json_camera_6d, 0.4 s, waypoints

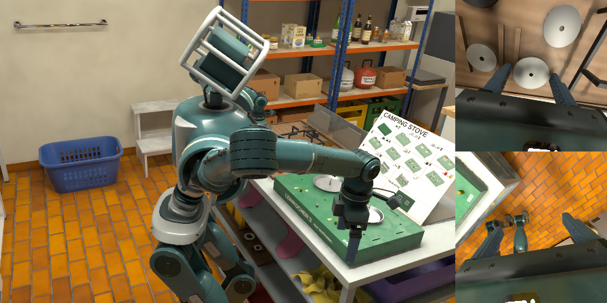R 288 216 986, -4 89 45, -9 45 -89, 110. L 133 -42 1893, -4 89 46, 35 44 -83, 73. Base. Camera 1662, 4 -89 -45
{"right": {"position": [0.288, 0.216, 0.986], "rotation": [0.995, 0.078, -0.060, -0.088, 0.447, -0.890], "gripper": 0.110}, "left": {"position": [0.133, -0.042, 1.893], "rotation": [0.936, -0.128, 0.328, 0.350, 0.442, -0.826], "gripper": 0.073}, "base": [0.000, 0.000, 0.000]}

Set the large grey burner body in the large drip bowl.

{"right": {"position": [0.288, 0.216, 0.986], "rotation": [0.995, 0.078, -0.060, -0.089, 0.447, -0.890], "gripper": 0.110}, "left": {"position": [0.133, -0.043, 1.893], "rotation": [0.932, -0.128, 0.338, 0.359, 0.434, -0.826], "gripper": 0.049}, "base": [0.000, 0.000, 0.000]}
